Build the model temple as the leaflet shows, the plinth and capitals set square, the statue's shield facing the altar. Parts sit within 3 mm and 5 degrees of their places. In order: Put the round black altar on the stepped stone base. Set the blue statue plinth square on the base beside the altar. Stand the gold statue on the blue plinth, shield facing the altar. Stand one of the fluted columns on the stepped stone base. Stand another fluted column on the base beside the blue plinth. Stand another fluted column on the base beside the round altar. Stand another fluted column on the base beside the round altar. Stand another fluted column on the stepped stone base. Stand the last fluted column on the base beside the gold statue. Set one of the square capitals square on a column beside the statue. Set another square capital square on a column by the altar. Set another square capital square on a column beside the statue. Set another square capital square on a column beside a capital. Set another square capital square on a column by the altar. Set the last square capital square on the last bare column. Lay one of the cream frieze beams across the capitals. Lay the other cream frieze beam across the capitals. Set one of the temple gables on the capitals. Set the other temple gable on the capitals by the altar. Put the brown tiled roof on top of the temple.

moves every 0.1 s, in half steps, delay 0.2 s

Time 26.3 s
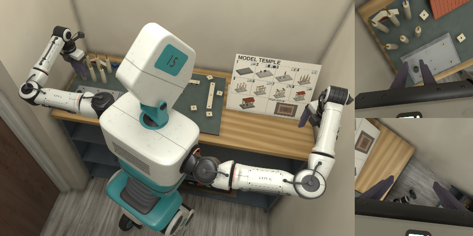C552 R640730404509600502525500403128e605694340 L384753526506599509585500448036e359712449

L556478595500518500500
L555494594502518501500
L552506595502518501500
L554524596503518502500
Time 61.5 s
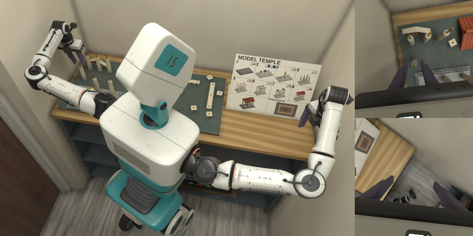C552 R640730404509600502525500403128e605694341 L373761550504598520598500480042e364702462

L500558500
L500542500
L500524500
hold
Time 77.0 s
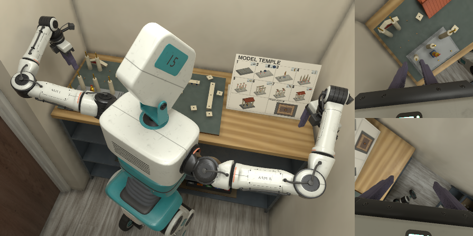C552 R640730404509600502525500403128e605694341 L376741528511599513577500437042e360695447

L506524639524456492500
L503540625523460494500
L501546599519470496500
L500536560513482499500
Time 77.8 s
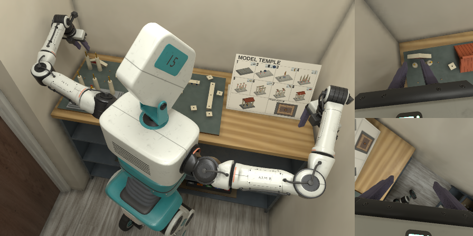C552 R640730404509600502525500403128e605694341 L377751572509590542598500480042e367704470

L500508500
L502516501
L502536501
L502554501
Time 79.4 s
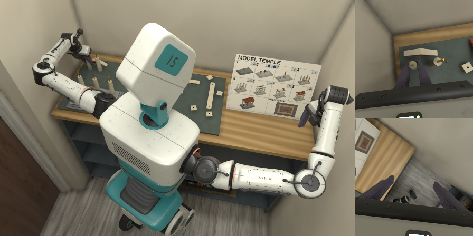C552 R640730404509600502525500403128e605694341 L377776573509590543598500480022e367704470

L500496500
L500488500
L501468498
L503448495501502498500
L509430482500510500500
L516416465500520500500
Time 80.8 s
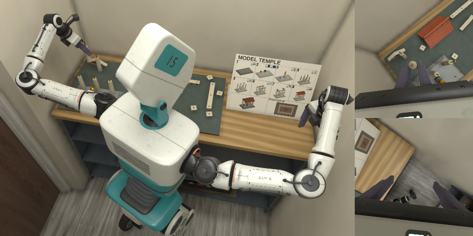C552 R640730404509600502525500403128e605694341 L393734541531590531569501427022e360698451

L550488394498560499500
L550502394498560499500
L550516394498558499500
L546532396497558498500
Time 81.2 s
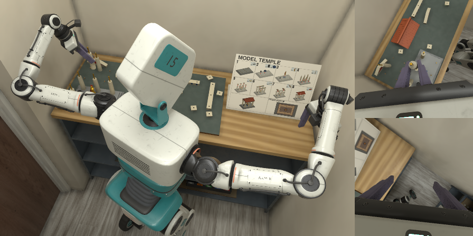C552 R640730404509600502525500403128e605694341 L404729518541590515531501405022e358699443

L541550407497552498500
L535566422498544499500
L524578446498530499500
L513584470498516499500
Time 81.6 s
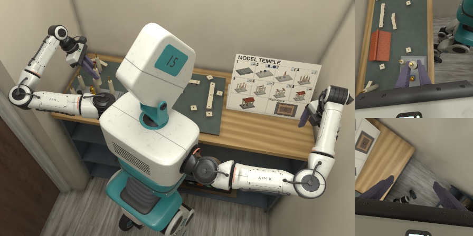C552 R640730404509600502525500403128e605694341 L413737497544590497491501400022e357703435

L506582487
L501578496
L500564500
L499548502
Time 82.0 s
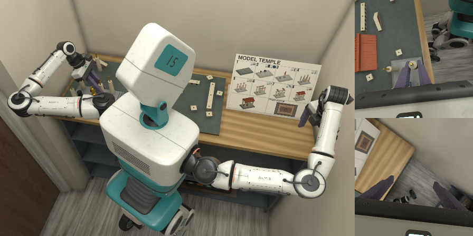C552 R640730404509600502525500403128e605694341 L416755491544589491480500402022e357706429

L499528502
L500512500
L500504500
hold
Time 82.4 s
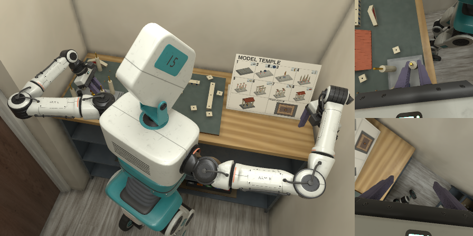C552 R640730404509600502525500403128e605694341 L416764491544590491480500402022e357707428

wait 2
L501500498
L501504498502502501500
L503508499
L503508499502500501500
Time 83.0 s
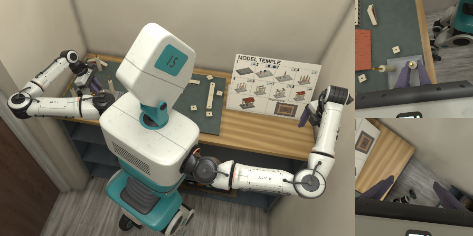C552 R640730404509600502525500403128e605694341 L416765491544590491481500402022e357707428

L501508498
L501508498
L500510500
L500510500
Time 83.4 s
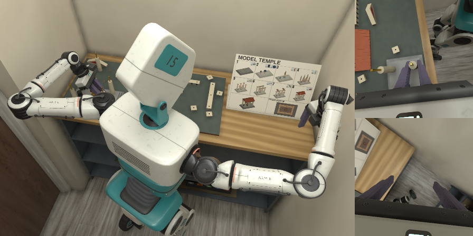C552 R640730404509600502525500403128e605694341 L416767491543590492480501402022e357707428

L500510500
L500510500
L500510500
L500510500
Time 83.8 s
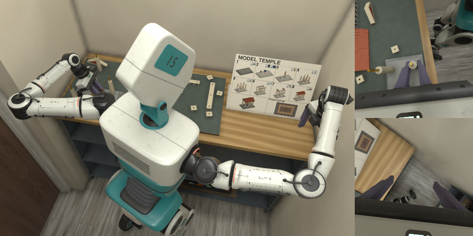C552 R640730404509600502525500403128e605694341 L417769491543590492480501402022e357707428

L500508500
hold
hold
L500500500
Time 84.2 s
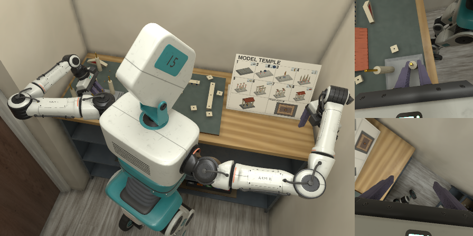C552 R640730404509600502525500403128e605694341 L417770491543590492480501402022e357707428

hold
hold
hold
L500500500500500500512
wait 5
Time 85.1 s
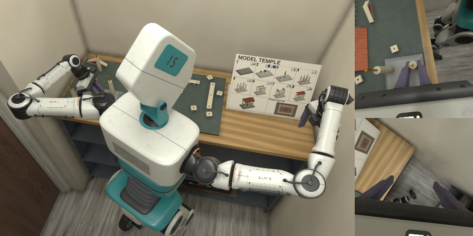C552 R640730404509600502525500403128e605694341 L417770491543590492480501402022e357707428

hold
L500496500
L500490500
L500464500
L500436500
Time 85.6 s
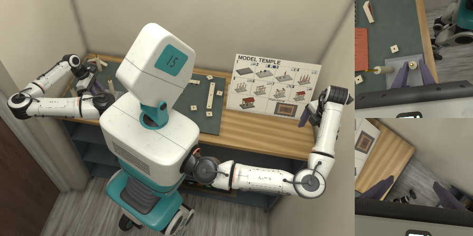C552 R640730404509600502525500403128e605694341 L417770491543590492480501402034e357707428

L499416502
L498408506500498500500
L494424527499490502500
L486450553499480504508
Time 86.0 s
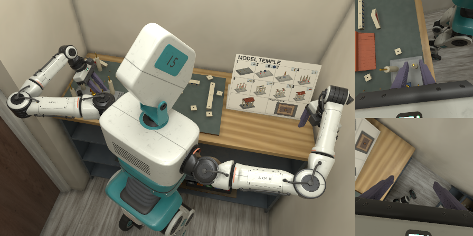C552 R640730404509600502525500403128e605694341 L416755491542590493480502402034e357705428

L475476587498468506500
L467494615499456509500
L464502630499450512500e511492577
L460502635499448512500e515502585
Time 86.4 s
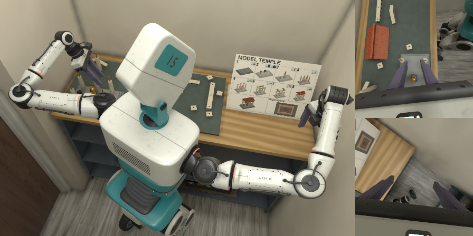C552 R640730404509600502525500403128e605694341 L412745505540592500499500400042e357702436

L458502635499448512500
L458502635497448512500
L458502635497448512500
L459502634497448512500
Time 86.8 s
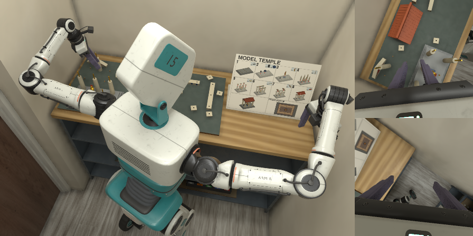C552 R640730404509600502525500403128e605694341 L403746534530595511536499407042e361701455

L460514620498452511500
L467528603496458509500
L477530571497470508500
L488524540498484506500
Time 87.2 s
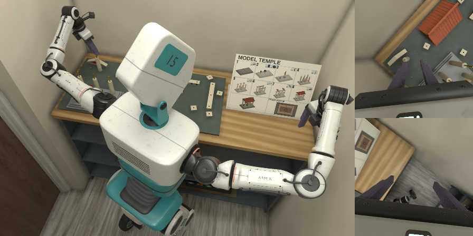C552 R640730404509600502525500403128e605694341 L395748561518597515567499426042e373708479

L492512519
L497504505
hold
hold
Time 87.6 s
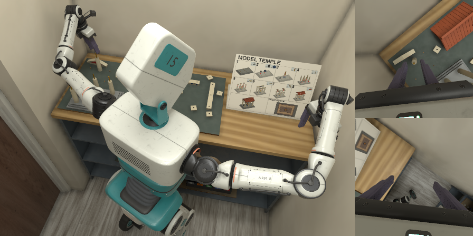C552 R640730404509600502525500403128e605694341 L393752569514598515575499433042e382712488

L502506501
L501516503500498500500
L501536503
L502554501
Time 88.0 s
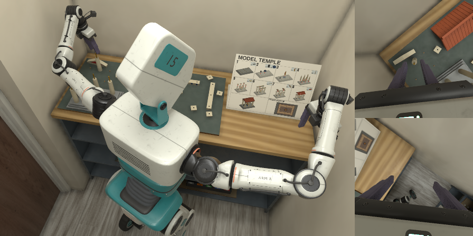C552 R640730404509600502525500403128e605694341 L393753569514598515575500434042e381712488

L500566500
L500568500
L500566500
L500560500
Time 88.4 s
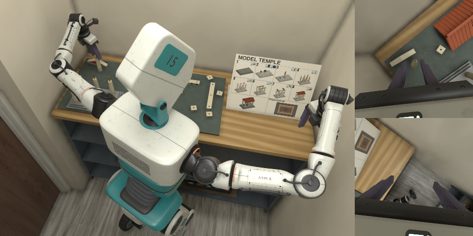C552 R640730404509600502525500403128e605694341 L393765569513598515575500434042e379713485

L500542500
L500522500501500498470
L498508499
hold
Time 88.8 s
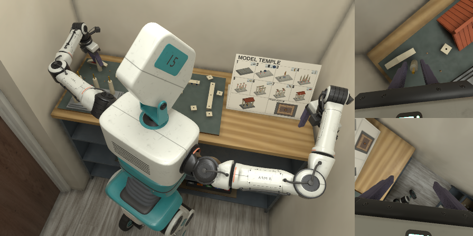C552 R640730404509600502525500403128e605694341 L393777569514598515575500434042e377714484

L500500500
hold
hold
hold
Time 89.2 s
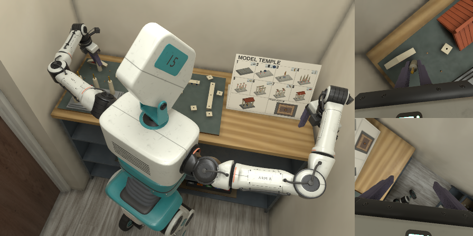C552 R640730404509600502525500403128e605694341 L393777569514598516575500434022e377714483

L500494500
L501482498
L499456490502504501500
L501428477502508501500
L502406453500514500500
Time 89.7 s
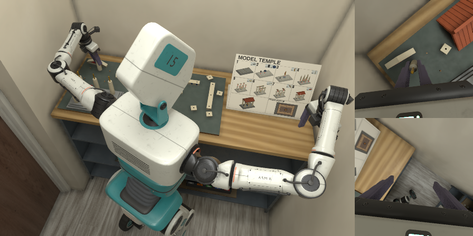C552 R640730404509600502525500403128e605694341 L393774569514598516575500434022e377714483

L503396430498522499500
L503392413498528499500e466468453
L503392406498530499500
L502398403498530499500
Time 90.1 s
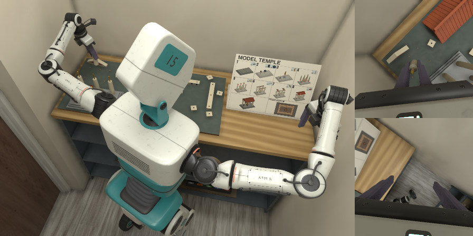C552 R640730404509600502525500403128e605694341 L393754557515598515566501425022e371707477

L502410400496530499500
L502436400496530499500e477456434
L502462403498532499500e477436412
L505482402498532499500e481446406
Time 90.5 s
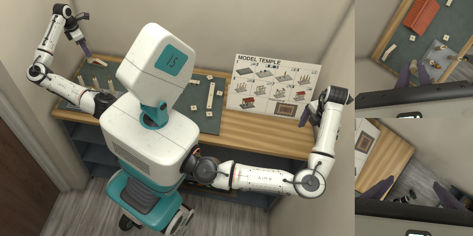C552 R640730404509600502525500403128e605694341 L394733536518598511548501412022e365701465

L505500402498530499500e486464406
L504524404498530499500e488480406
L501546405498530499500e489500408
L501570412497528498500
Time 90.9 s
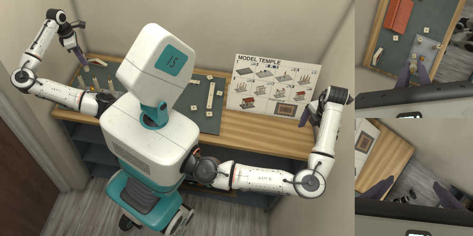C552 R640730404509600502525500403128e605695341 L394731515519598506527501404022e361690445

L502586429498522499500e491538431
L501596455498514499500e493538452
L501594477498508499500e496530471
L499582490e499514487
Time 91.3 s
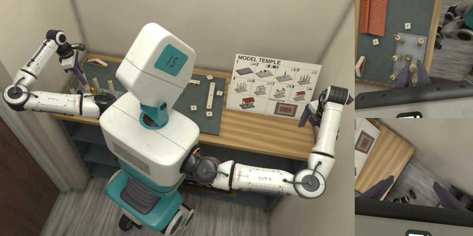C552 R640730404509600502525500403128e605694341 L395747498521598502509501400022e359694427

L499566497e499508494
L500540500
L500518500
L500506500
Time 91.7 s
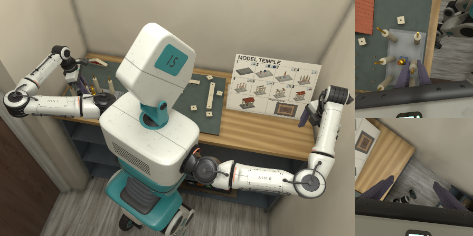C552 R640730404509600502525500403128e605694341 L395764496521598501506499400022e358698423

hold
hold
L500502500
L500504500
L501506498503500499500
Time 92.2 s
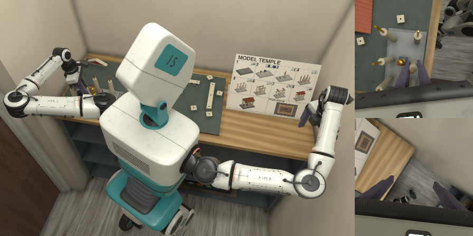C552 R640730404509600502525500403128e605694341 L395765496521598501506500400022e358699423

L501508498
L500508500
L502508501
L502510501
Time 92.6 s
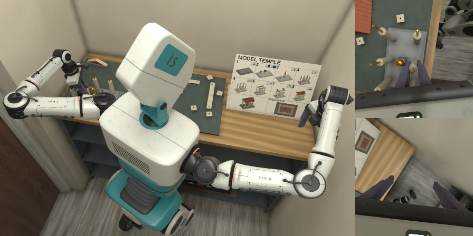C552 R640730404509600502525500403128e605694341 L395767495521598502506501400022e358699422

L500510500
L498510499
L499510502
L500510500
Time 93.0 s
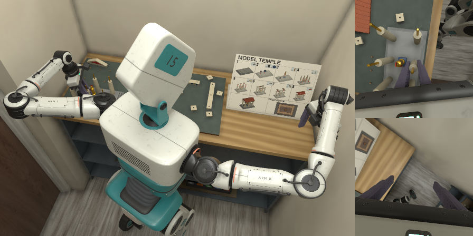C552 R640730404509600502525500403128e605694341 L395769496521598502506501400022e358699423

L500510500
L500508500
hold
hold
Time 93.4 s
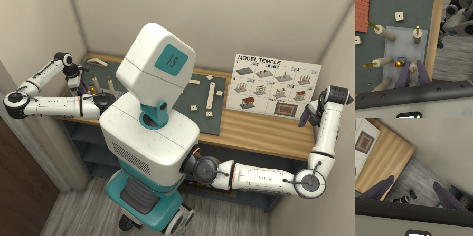C552 R640730404509600502525500403128e605694341 L395771496521598502506501400022e358700423

L500500500
hold
hold
hold
L500500500500500500512
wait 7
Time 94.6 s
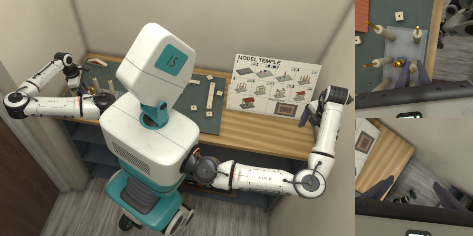C552 R640730404509600502525500403128e605694341 L395771496521598502506501400022e358700422

L500498500
L500492500
L500478500
L500450500
